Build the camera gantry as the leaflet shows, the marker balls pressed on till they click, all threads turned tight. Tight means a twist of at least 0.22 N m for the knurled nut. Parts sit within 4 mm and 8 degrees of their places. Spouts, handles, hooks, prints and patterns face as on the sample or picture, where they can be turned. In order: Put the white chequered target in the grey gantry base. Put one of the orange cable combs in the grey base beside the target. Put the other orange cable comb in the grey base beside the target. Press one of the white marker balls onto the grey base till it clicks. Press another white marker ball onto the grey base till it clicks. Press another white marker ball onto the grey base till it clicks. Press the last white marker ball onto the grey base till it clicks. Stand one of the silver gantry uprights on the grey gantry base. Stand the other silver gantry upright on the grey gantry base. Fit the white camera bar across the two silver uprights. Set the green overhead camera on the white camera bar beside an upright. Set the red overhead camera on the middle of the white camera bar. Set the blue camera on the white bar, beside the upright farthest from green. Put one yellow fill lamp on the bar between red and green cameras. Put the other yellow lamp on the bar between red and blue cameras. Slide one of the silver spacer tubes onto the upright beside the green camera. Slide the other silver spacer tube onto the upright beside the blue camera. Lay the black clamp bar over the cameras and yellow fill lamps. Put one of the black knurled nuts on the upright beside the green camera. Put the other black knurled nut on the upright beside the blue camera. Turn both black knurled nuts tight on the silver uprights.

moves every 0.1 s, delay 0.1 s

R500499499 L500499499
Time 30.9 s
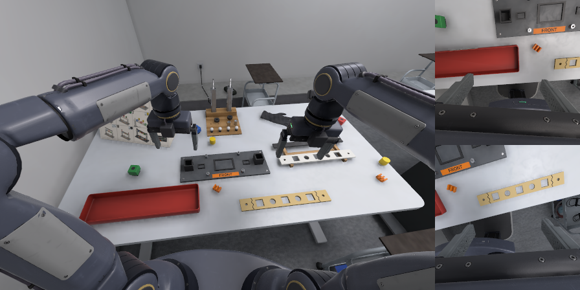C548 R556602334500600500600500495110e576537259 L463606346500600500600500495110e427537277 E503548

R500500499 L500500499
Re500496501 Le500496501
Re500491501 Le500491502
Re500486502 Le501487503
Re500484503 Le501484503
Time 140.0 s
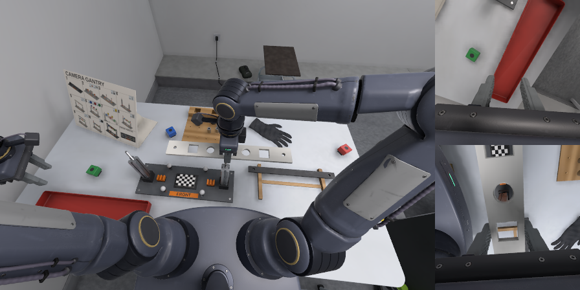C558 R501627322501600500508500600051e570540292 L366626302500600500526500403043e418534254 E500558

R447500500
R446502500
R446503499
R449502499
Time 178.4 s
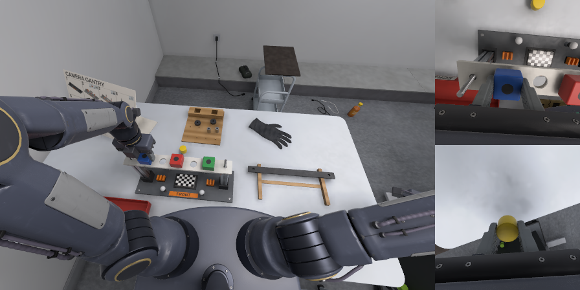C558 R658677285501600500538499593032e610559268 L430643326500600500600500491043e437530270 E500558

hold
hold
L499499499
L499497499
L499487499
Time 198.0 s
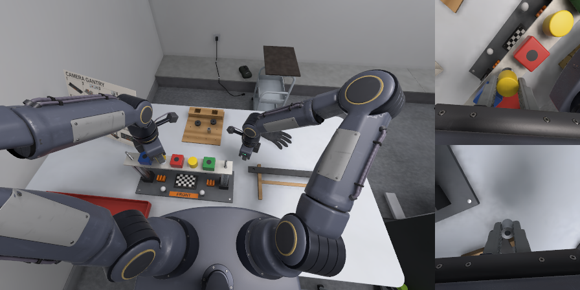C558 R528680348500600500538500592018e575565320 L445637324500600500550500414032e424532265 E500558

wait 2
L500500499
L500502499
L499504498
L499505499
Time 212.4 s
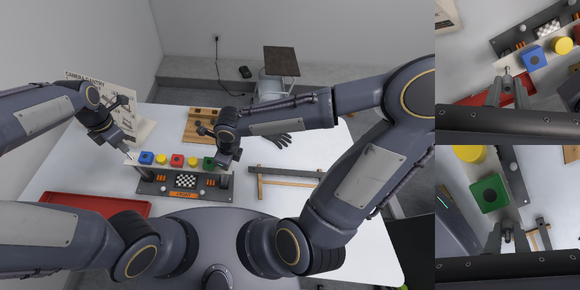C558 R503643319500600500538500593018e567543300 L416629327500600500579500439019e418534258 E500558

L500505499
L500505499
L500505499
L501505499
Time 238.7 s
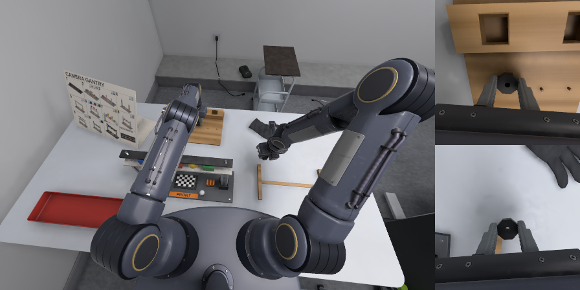C558 R550681349496598520599500516032e572553309 L467694408500600500598500478033e468601337 E500558

R487477492 L496479493500498500500e505482495
R480466487501499500500 L489470485500493500500e505468491
R476459485501498500500 L482469475500489500500e505459487
R473455485500498500500 L478468469500487500500
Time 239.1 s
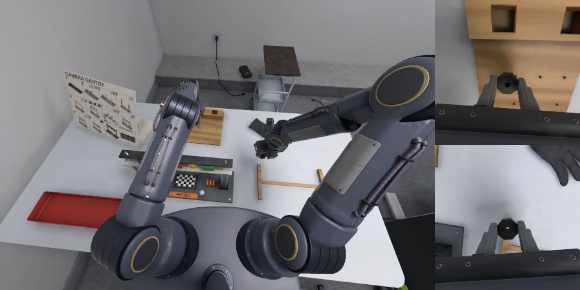C558 R544670345496598521599500517032e572547302 L464685403500600500599500485033e469592334 E500558

R473454484499498500500 L476468467500487500500
R474455485 L476468467500487500500
R473454485500498500500 L475467466499486500500
R473455485 L476468466499486501500
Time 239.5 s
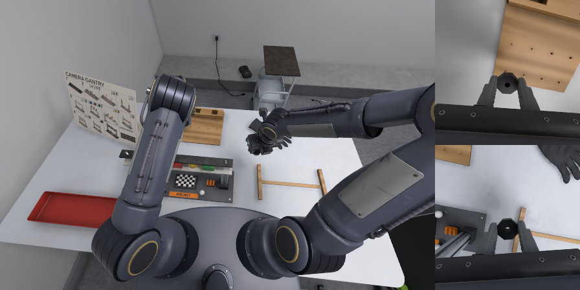C558 R533650339496598521598500519032e572539287 L454671389501600500600499505033e470572326 E500558

R474456485500498500500 L476469466499486501500
R473455484500498500500 L476468466500486500500
R471459483500498500500 L476468466500486500500e496472475
R465469480500498500500 L476468466499486500500e497475474
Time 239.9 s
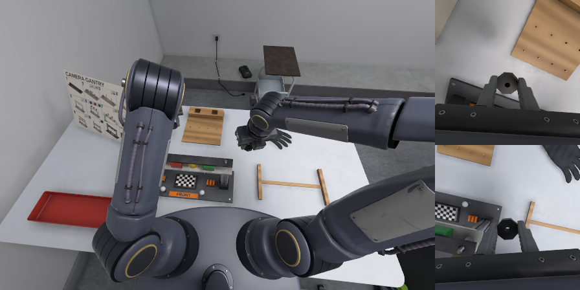C558 R521631333496598521598500522032e572535274 L444658375501600501597499526033e467556315 E500558

R460480477500498500500 L476468467499486500500
R462492479500497500500 L476469467499486500500
R469500483 L476468466499486501500
R481507489 L477468466500487501500
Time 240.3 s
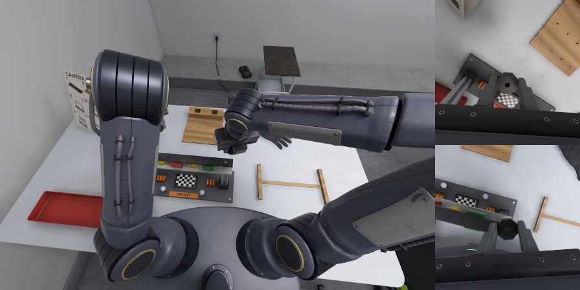C558 R505624324495598521597499526032e570534274 L434644360501600500589499546033e465545303 E500558

R492511495 L477468467500487500500
R498509498 L476468466499486500500e495485470
L476469466499486501500
R501500499500499500500 L476474466500486501500
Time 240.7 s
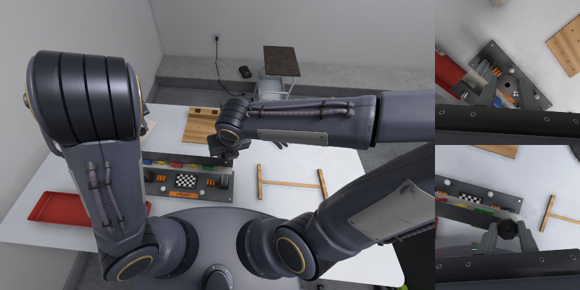C558 R502627322495598521597500526032e567534278 L424630346501600500578499563033e461537289 E500558

L476481466500486500500
L479491469499487500500
L483499475499489501500
L490506486500494501500
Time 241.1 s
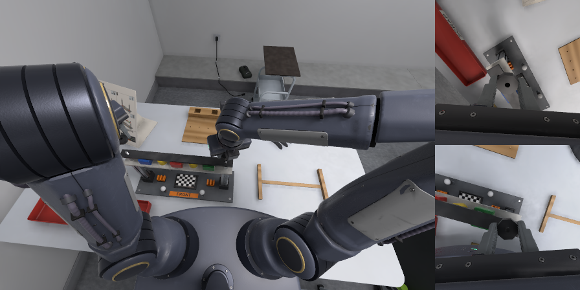C558 R502627322495598520596500526032e567534278 L414624332501600500563499577033e458532278 E500558

L496511494
L499508497
hold
L500499499500500500500
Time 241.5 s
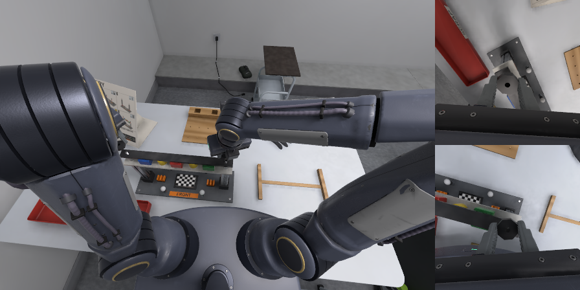C558 R502627322495598520596500526032e567534278 L412628330500600500561500579033e458532277 E500558

hold
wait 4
L501499499
hold
hold
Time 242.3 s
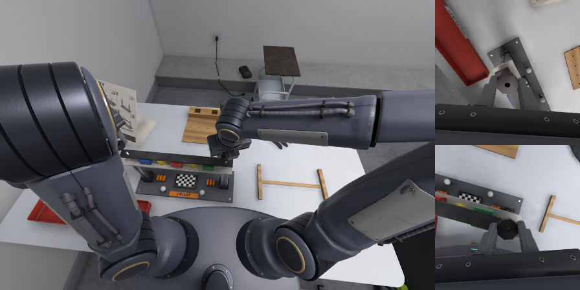C558 R502627322495598520596500526032e567534278 L412628330500600500561500579033e458532278 E500558

hold
R501500498
R501501496
R502501494
R502501494
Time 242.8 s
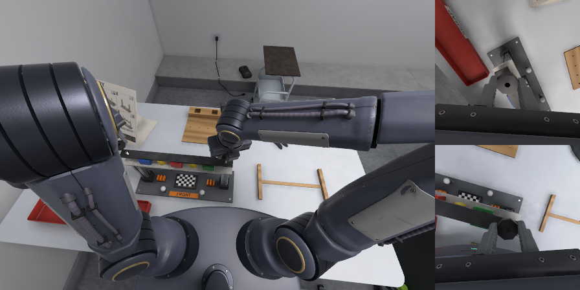C558 R502628321495598520596499526032e567534278 L412628330500600500561500579033e458532278 E500558

R502502494
R501504496
R500504498
R500505499
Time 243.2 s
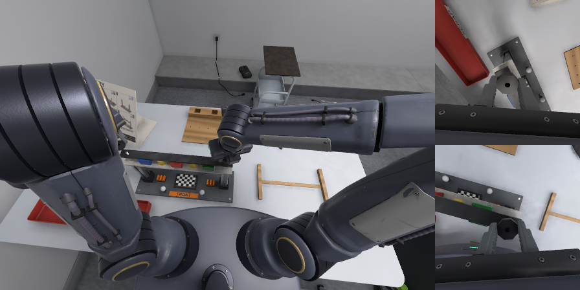C558 R503629320495598520596500527032e567534277 L412628330500600500561500579033e458532278 E500558

R500505499
R500505499
R501505499
R501505499
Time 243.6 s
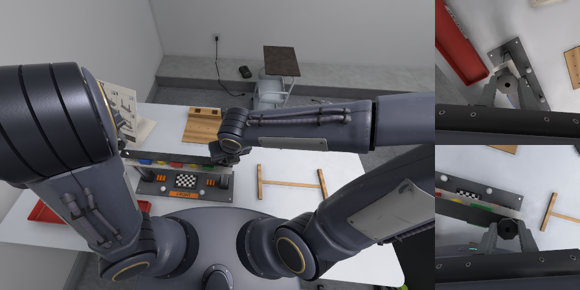C558 R503631320495598520596500526032e566534278 L412628330500600500561500579033e458532278 E500558

hold
R500499499
hold
hold
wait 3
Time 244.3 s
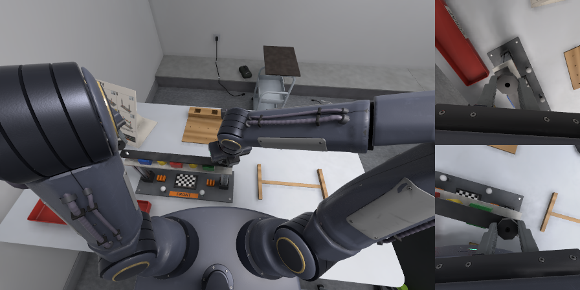C558 R503632320495598520596499526032e566534279 L412628330500600500561500579033e458532278 E500558

hold
L501500498
L503500496
L504501495
R501500498500500501500 L505501495
L505501496
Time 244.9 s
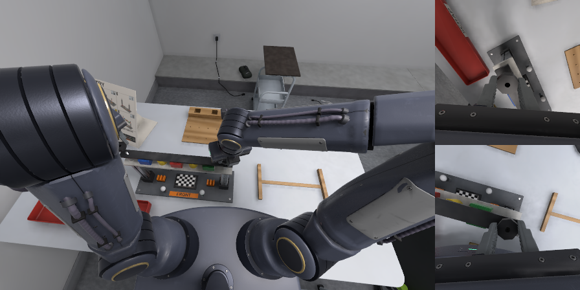C558 R503632320495598520596500527032e566534279 L414628328501600500561500579033e458532277 E500558

R500500499 L504501496
L504501496
L503502496
L501504498
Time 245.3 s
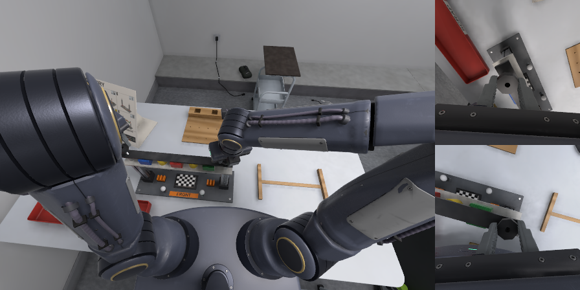C558 R503632320495598520596500527032e566534278 L416629327500600500561500579033e460532275 E500558

L500505499
L500505499
L501505499
L501505499
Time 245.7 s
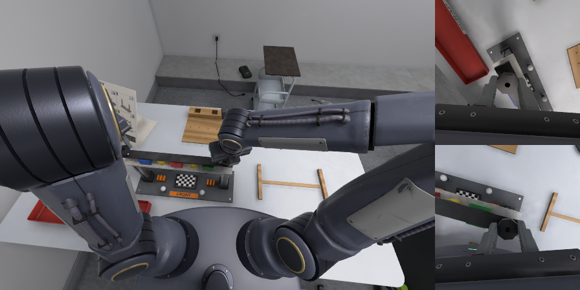C558 R503632320495598520596500527032e566534278 L416631327500600500561500579033e459532276 E500558

L500505499
hold
R500499499500500500500 L500499499
hold
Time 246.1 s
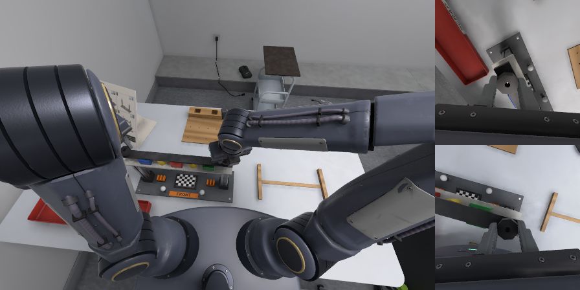C558 R503632320495598520596500527032e566534279 L416632327500600500561500579033e459532277 E500558

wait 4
R500500499500500500513
R500501499
hold
hold
R500500499
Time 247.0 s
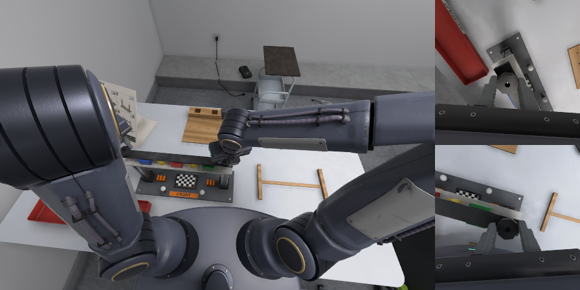C558 R503632320495598520596500527043e566534279 L416632327501600500561500579033e459532277 E500558

R500497499
R500488499
R501480499500499500500
R500481498499494500500
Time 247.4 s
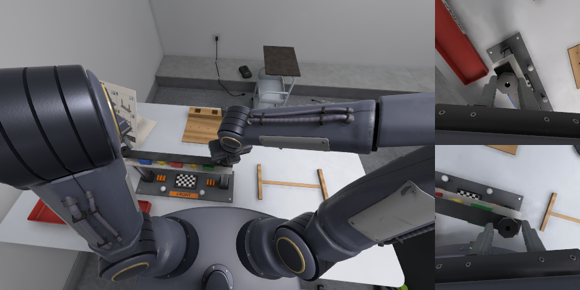C558 R503629320495598520596500527045e567534277 L416632327501600500561500579033e459532277 E500558

R500485499497489499500
R500491499496485498500
R500495499496484498500
R499497498496483498500
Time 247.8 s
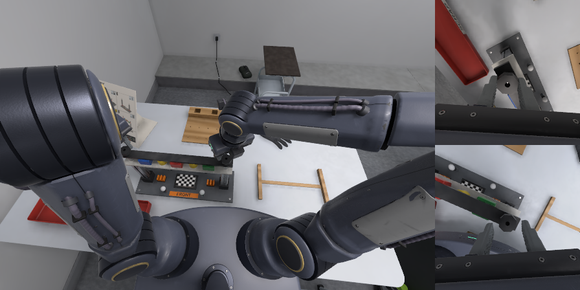C558 R503623320493599515590500543045e569534275 L416632327501600500561500579033e459532277 E500558

R500498498496483497500
R500499499497483497500
R501499499497483497500
R501499498497483497500
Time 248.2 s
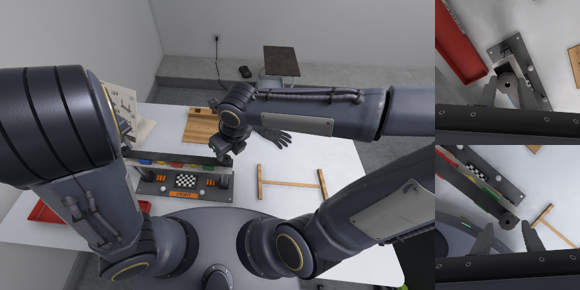C558 R503623319494600508576499565045e569535278 L416632327501600500561500579033e459532277 E500558

R500499498497483496500
R501500499497483496500
R501501499497484497500
R501505499498489498500
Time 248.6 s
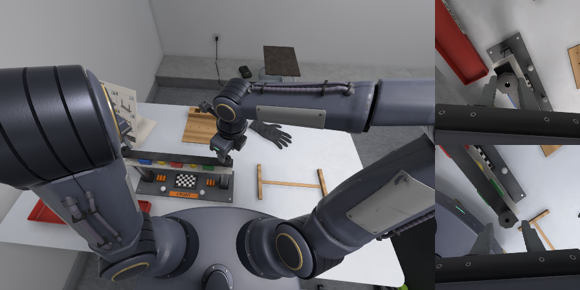C558 R503623319499600502557499582045e568535282 L416632327501600500561500579033e459532277 E500558

R500508499499494499500
R500507499
R501502499500499500500
hold
